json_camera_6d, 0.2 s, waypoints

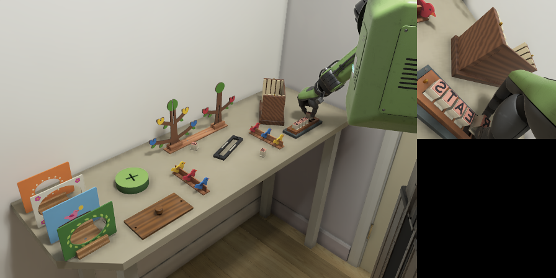R 392 -102 1588, 24 68 69, -69 -38 62, 7, tips 16 30 124, 15 60 126, 7 45 62, -10 43 56. Base. Camera 818, 2 -84 -54
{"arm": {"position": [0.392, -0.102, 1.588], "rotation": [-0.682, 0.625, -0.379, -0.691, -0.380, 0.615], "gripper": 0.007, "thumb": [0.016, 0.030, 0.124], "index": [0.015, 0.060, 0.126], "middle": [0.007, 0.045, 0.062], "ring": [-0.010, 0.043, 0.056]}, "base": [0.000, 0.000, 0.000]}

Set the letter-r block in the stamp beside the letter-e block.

{"arm": {"position": [0.391, -0.095, 1.592], "rotation": [-0.681, 0.626, -0.379, -0.693, -0.385, 0.610], "gripper": 0.000, "thumb": [0.017, 0.045, 0.120], "index": [0.018, 0.045, 0.121], "middle": [0.006, 0.045, 0.062], "ring": [-0.010, 0.043, 0.056]}, "base": [0.000, 0.000, -0.001]}
